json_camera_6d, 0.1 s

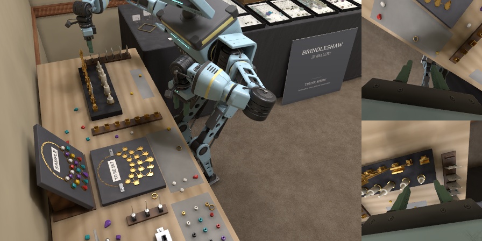R -480 -387 1655, -2 74 67, -36 -63 69, 61. L 2 -47 1296, -1 73 69, -66 -52 54, 48. Base. Camera 1033, 2 -73 -68
{"right": {"position": [-0.480, -0.387, 1.655], "rotation": [-0.933, 0.229, -0.277, -0.359, -0.634, 0.685], "gripper": 0.061}, "left": {"position": [0.002, -0.047, 1.296], "rotation": [-0.755, 0.445, -0.482, -0.656, -0.525, 0.542], "gripper": 0.048}, "base": [0.000, 0.000, 0.000]}

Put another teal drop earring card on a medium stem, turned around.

{"right": {"position": [-0.497, -0.401, 1.706], "rotation": [-0.934, 0.228, -0.276, -0.357, -0.637, 0.683], "gripper": 0.061}, "left": {"position": [0.002, -0.047, 1.296], "rotation": [-0.755, 0.445, -0.482, -0.656, -0.524, 0.543], "gripper": 0.048}, "base": [0.000, 0.000, 0.000]}
